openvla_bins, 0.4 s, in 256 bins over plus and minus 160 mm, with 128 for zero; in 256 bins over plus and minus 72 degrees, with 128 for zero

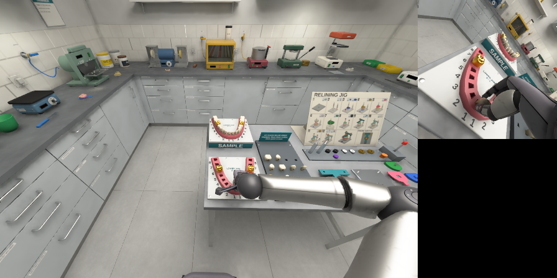R 111 194 577, 0 74 67, 10 -67 74, 5, tips 13 26 104, 13 52 105, 6 37 54, -8 35 48. Base. Camera 567, 0 -74 -67

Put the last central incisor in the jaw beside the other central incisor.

128 130 131 128 128 128 0 128 128 128 128 128 128 128 128 128 128 128 128 128 128 128
